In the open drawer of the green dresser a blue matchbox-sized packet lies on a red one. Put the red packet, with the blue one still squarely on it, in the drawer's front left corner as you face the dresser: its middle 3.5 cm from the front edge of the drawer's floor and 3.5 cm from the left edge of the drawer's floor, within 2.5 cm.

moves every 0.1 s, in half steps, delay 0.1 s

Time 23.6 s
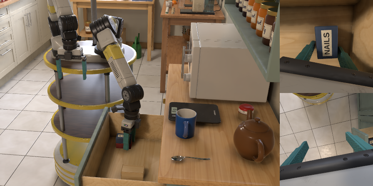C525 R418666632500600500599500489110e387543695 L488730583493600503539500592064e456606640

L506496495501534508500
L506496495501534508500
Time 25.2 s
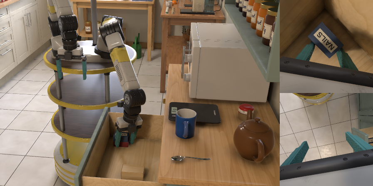C525 R418666632500600500599500489110e387543695 L481729585481597516589510545064e467611639

L476496525e476486502
L483498519
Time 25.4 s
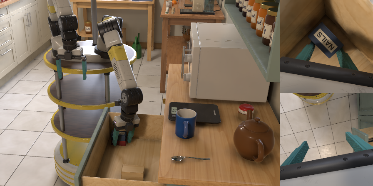C525 R418666632500600500599500489110e387543695 L478729587481597516589510545064e465608640

L487498513
L492498507
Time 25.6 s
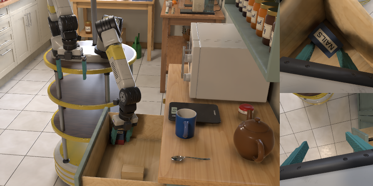C525 R418666632500600500599500489110e387543695 L476729589482597516589510545064e462606640

L496498505
hold
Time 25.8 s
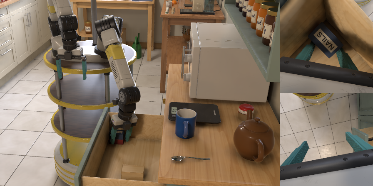C525 R418666632500600500599500489110e387543695 L476729589482597516589509545064e462605640

hold
L507490490
L517480478
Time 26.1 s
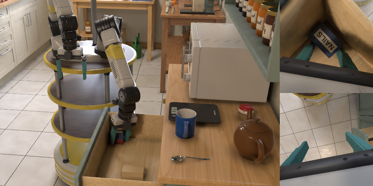C525 R418666632500600500599500489110e387543695 L476729589481597516589509545064e462605640

L524456473
L525432471500500500540
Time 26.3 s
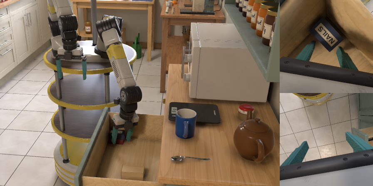C525 R418666632500600500599500489110e387543695 L478726586481597516589509545064e463606640

L520408475500500500540
L513396480500500500540
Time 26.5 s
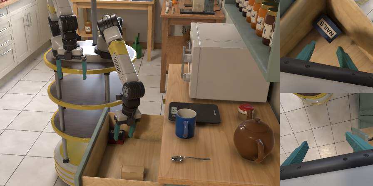C525 R418666632500600500599500489110e387543695 L481717583481597516589509545064e465605641

L508392483500500500540
L505392486500500500540
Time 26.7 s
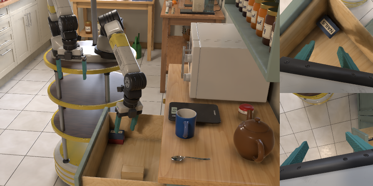C525 R418666632500600500599500489110e387543695 L482706580481597516589510545079e466600642

L503398490500500500521
L503410492
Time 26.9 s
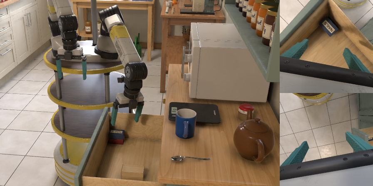C525 R418666632500600500599500489110e387543695 L483694579481597515589510545110e466594644

L501436496
L498458499
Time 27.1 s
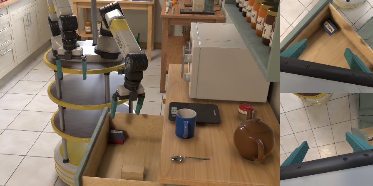C525 R418666632500600500599500489110e387543695 L484685578482597515589510545110e467590645

L499480502
L499492502
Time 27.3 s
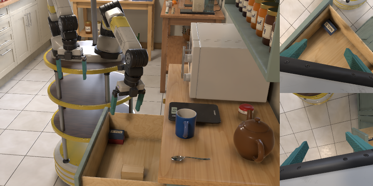C525 R418666632500600500599500489110e387543695 L484681577481597516589510545110e467589646

Le495514494
hold
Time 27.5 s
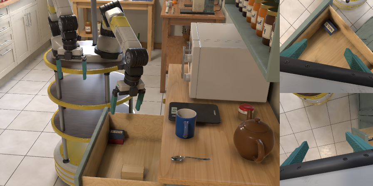C525 R418666632500600500599500489110e387543695 L484681577481597516589510545110e467589646

hold
hold
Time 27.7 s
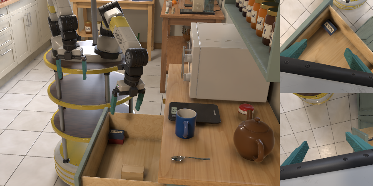C525 R418666632500600500599500489110e387543695 L483681577481597516589510545110e466589646

hold
hold
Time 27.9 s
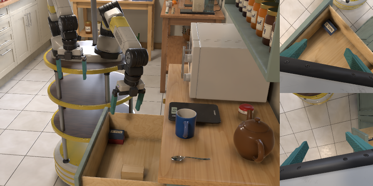C525 R418666632500600500599500489110e387543695 L484681577481597516589510545110e466589646

hold
hold
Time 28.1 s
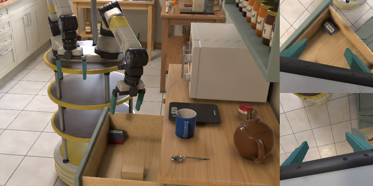C525 R418666632500600500599500489110e387543695 L484681577481597516589510545110e466589646

hold
hold
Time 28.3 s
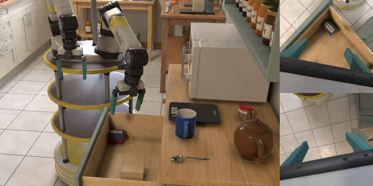C525 R418666632500600500599500489110e387543695 L484681577481597516589510545110e466589646

done
